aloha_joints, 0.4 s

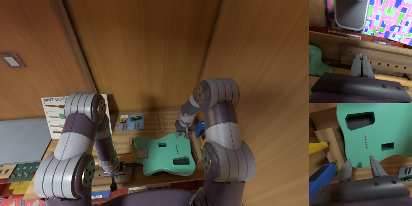R joints 4 30 16 106 0 26 -4, 436 -216 161, 1 0 -100, 0 100 0, 54. L joints -8 34 25 133 0 -13 7, 279 160 76, 0 0 -100, 1 100 0, 8. Torso joints 765. Base. Camera 24 -9 845, 71 -7 -70, -10 -99 0
[-0.132, 0.599, 0.434, 2.329, 0.003, -0.226, 0.118, 0.08, 0.074, 0.525, 0.285, 1.859, 0.002, 0.462, -0.076, 0.57, 0.765, 0.000, 0.000, 0.000]

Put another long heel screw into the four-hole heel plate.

[-0.190, 0.475, 0.322, 2.357, 0.045, -0.017, 0.135, 0.00, 0.074, 0.525, 0.285, 1.859, 0.002, 0.461, -0.076, 0.57, 0.765, 0.000, 0.000, 0.000]
